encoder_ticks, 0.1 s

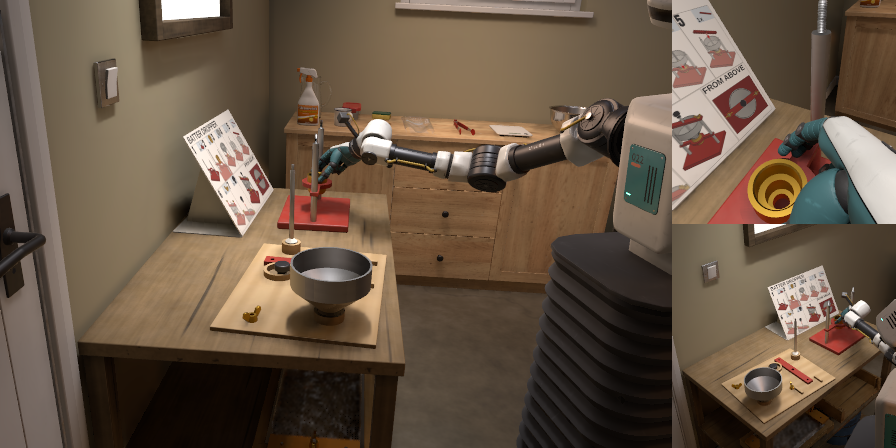R joints 32 55 59 22 -50 89, 524 -762 130, 65 -1 -76, -2 -100 0, 75, tips 15 3 124, 23 89 125, 6 98 125, -10 41 61, -22 39 56. Torso joints 260. Base. Camera 838 821 595, -21 -91 -36, -98 21 5
2409,2679,2724,2294,1485,3064,75,15,3,124,23,89,125,6,98,125,-10,41,61,-22,39,56,260,0,0,2048

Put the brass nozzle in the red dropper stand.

2372,2713,2770,2323,1465,3090,85,16,-1,124,23,94,125,6,102,125,-10,39,65,-21,39,57,260,0,0,2048
